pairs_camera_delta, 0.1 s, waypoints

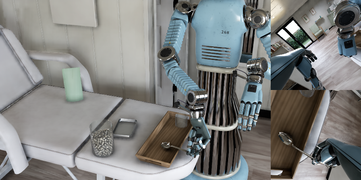R 238 271 1544, -53 75 -40, 51 66 55, 0, tips 16 79 126, 25 91 127, 7 92 126, -9 63 59, -22 62 52. L 462 124 1505, 4 89 46, 39 -44 81, 108, tips 16 -23 126, 25 -155 127, 7 -155 127, -11 -156 122, -28 -156 103. Camera 1002, -4 -89 -46

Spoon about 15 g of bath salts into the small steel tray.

R: position x=-1 y=-23 z=-13 rotation rx=-0.1 ry=+0.0 rz=+0.0 thumb thumb_x=+2 thumb_y=+13 thumb_z=-5 index index_x=-2 index_y=-7 index_z=-2 middle middle_x=-1 middle_y=-8 middle_z=-3 ring ring_x=-1 ring_y=+2 ring_z=-2 little little_x=+1 little_y=+0 little_z=+0 | L: position x=+0 y=+0 z=+0
